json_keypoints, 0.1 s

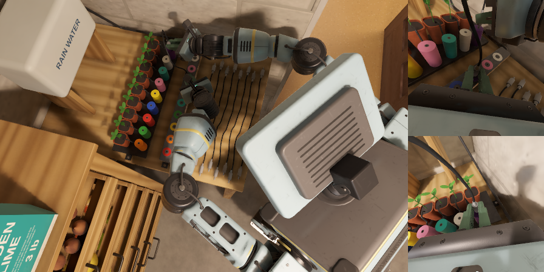R 844 -96 101, 83 28 -48, 32 -95 0, 12. L 711 -50 59, 79 -31 -53, -37 -93 0, 12. Base. Camera 290 237 1030, 22 -16 -96, -73 -68 -5
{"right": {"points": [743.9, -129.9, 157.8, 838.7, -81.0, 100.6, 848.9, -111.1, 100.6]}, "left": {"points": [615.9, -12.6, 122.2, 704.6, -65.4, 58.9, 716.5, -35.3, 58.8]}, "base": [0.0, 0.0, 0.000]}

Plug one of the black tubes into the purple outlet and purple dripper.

{"right": {"points": [746.2, -130.1, 144.0, 841.4, -87.3, 83.9, 847.8, -106.3, 83.9]}, "left": {"points": [618.6, -13.4, 100.7, 706.5, -59.2, 32.3, 714.0, -40.2, 32.3]}, "base": [-0.2, -0.1, 0.000]}
